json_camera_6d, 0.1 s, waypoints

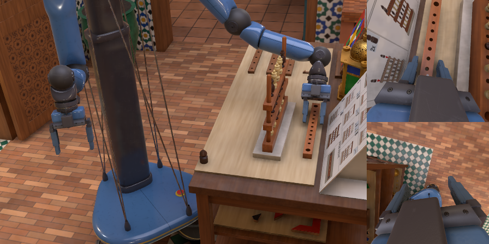R -337 79 1596, 12 95 29, -99 14 -6, 94. L 446 -7 1765, -13 98 -11, -95 -10 29, 46. Base. Camera 1890, -8 -83 -55
{"right": {"position": [-0.337, 0.079, 1.596], "rotation": [0.093, 0.277, -0.956, -0.989, 0.140, -0.056], "gripper": 0.094}, "left": {"position": [0.446, -0.007, 1.765], "rotation": [-0.278, -0.145, -0.950, -0.951, -0.097, 0.293], "gripper": 0.046}, "base": [0.000, 0.000, 0.000]}

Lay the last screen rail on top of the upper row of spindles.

{"right": {"position": [-0.337, 0.079, 1.596], "rotation": [0.106, 0.280, -0.954, -0.987, 0.145, -0.067], "gripper": 0.094}, "left": {"position": [0.445, -0.006, 1.765], "rotation": [-0.279, -0.142, -0.950, -0.951, -0.093, 0.294], "gripper": 0.006}, "base": [0.000, -0.001, 0.000]}
